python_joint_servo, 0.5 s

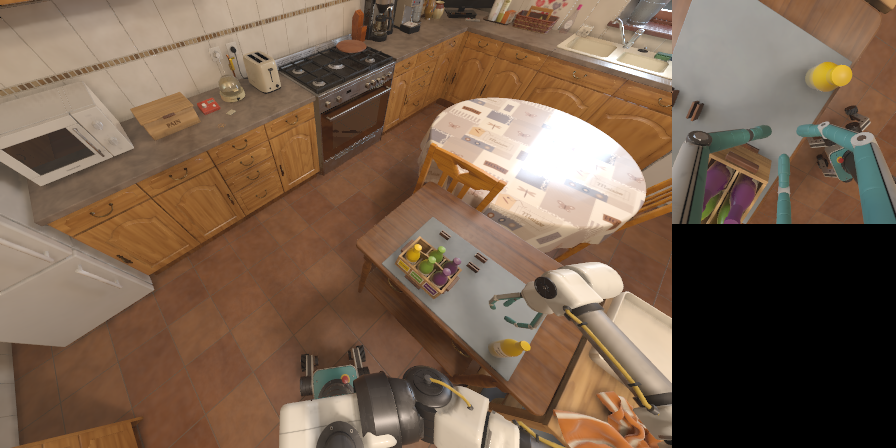R joints 54 136 -47 128 120 -79 -124, 231 -578 210, 1 1 -100, -57 83 0, 38, tips 0 -25 199, 22 13 200, -22 13 200. Torso joints 269. Base. Camera 136 -19 981, 54 -6 -84, -13 -99 -1
arm.servo_j([0.938, 2.382, -0.819, 2.239, 2.090, -1.384, -2.160])
arm.gripper.move(0.038)
arm.move_thumb(0.000, -0.025, 0.199)
arm.move_index(0.022, 0.013, 0.200)
arm.move_middle(-0.022, 0.013, 0.200)
torso.move(0.269)
base.move(0.000, 0.000, 0.000)

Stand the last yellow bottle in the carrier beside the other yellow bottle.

arm.servo_j([1.303, 2.480, -1.065, 2.248, 1.962, -1.587, -2.325])
arm.move_middle(-0.022, 0.012, 0.199)
